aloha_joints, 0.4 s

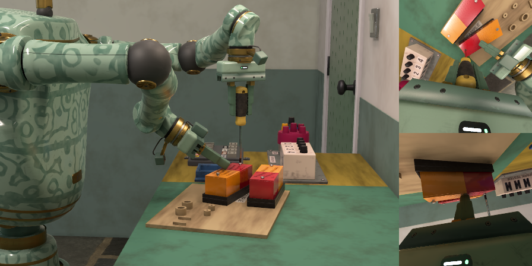R joints 103 1 -118 110 58 -98 148, 505 57 88, 81 15 -56, -18 98 0, 0. L joints 95 23 -69 85 138 -141 -129, 538 114 210, 1 1 -100, -90 -43 -1, 31. Torso joints 279. Base. Camera 691 -1354 414, -17 97 -17, 99 17 0
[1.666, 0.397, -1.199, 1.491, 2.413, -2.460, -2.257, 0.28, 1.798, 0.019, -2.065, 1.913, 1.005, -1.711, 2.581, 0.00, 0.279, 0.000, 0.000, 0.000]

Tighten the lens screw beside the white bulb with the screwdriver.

[1.765, 0.419, -1.330, 1.481, 2.403, -2.300, -1.836, 0.19, 1.790, 0.019, -2.070, 1.902, 1.008, -1.689, 2.566, 0.00, 0.279, 0.000, 0.000, 0.000]
